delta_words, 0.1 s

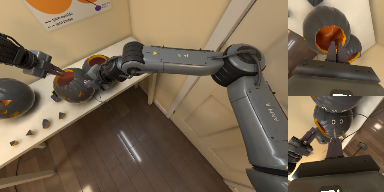R -250 424 281, -77 62 13, 57 77 -28, 1. L -400 420 342, 15 93 33, 22 -36 91, 9. Base. Camera 636, 0 89 46, 100 0 0

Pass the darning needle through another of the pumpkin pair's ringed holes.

R left 2 down 1 away 2 tipaway 0 close 1 L down 2 open 1 B500500500
